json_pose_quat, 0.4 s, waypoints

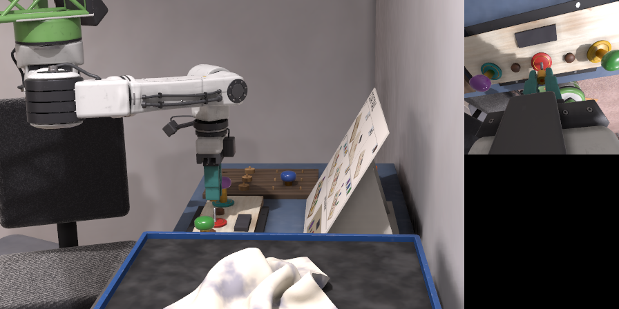R 547 -309 90, 0 0 -100, -62 -78 0, 17. Base. Camera -185 -1632 572, 49 83 -26, 86 -51 -3
{"arm": {"position": [0.547, -0.309, 0.090], "rotation": [0.000, -0.945, 0.328, 0.000], "gripper": 0.017}, "base": [0.000, 0.000, 0.000]}

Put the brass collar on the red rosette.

{"arm": {"position": [0.547, -0.310, 0.070], "rotation": [0.000, -0.945, 0.328, -0.001], "gripper": 0.000}}
